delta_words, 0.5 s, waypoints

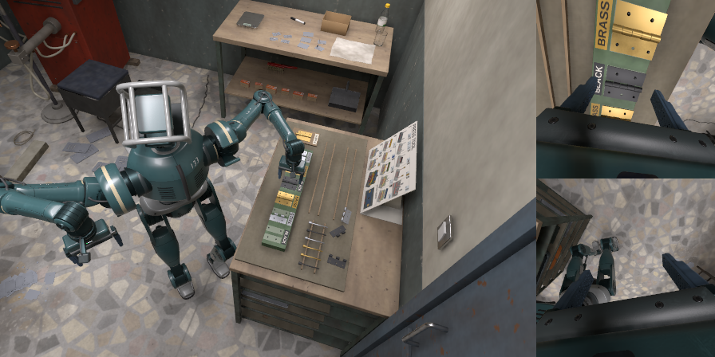R -462 967 441, 0 100 0, -83 0 -56, 110. L 163 1214 936, 0 100 0, -96 0 29, 85. Base. Camera 1317, 4 79 61, 100 -5 0

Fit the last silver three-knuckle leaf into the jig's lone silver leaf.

R right 0 L up 16 tipaway 0 B500500500
